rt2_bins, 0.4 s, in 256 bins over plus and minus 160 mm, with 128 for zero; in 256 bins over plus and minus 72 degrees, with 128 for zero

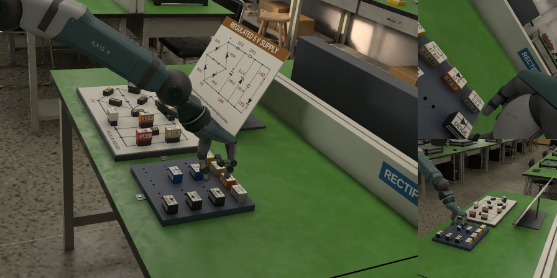R -101 -641 76, -20 1 -98, 2 -100 -1, 19, tips 15 23 125, 15 71 125, 6 43 74. Base. Camera -1016 -170 664, 81 -39 -44, -39 -92 10

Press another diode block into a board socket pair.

0 128 125 112 128 129 129 205 128 128 128 128 128 128 128 128 128 128 128 128
